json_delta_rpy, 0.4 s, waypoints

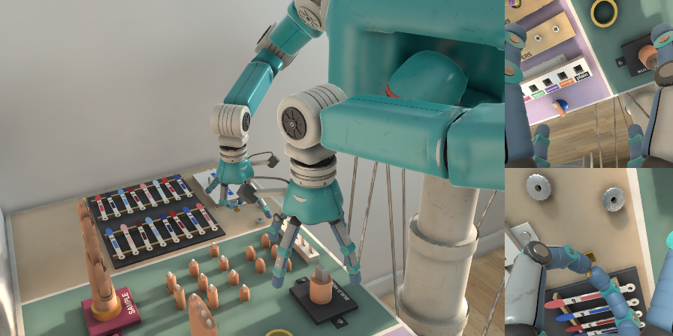R 136 -426 34, -1 0 -100, 100 8 -1, 1, tips 0 -7 111, 93 0 111, 0 8 111, -92 0 112. L 350 -46 211, 0 0 -100, 0 -100 0, 126, tips 0 73 123, 73 0 123, 0 -73 123, -73 0 123. Base. Camera 817 310 666, -62 -62 -47, -69 72 -4

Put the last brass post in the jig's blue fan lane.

{"right": {"position": {"x": -28.8, "y": -70.3, "z": 5.2}, "rotation": {"roll": 0.1, "pitch": 0.1, "yaw": -0.9}, "grip": 0.00, "thumb": {"thumb_x": 0.0, "thumb_y": 0.8, "thumb_z": -0.6}, "index": {"index_x": -5.0, "index_y": 0.0, "index_z": 3.3}, "middle": {"middle_x": 0.0, "middle_y": -2.8, "middle_z": -1.4}, "ring": {"ring_x": 0.9, "ring_y": 0.0, "ring_z": -0.1}}, "left": {"position": {"x": -0.3, "y": -0.1, "z": 0.1}}}
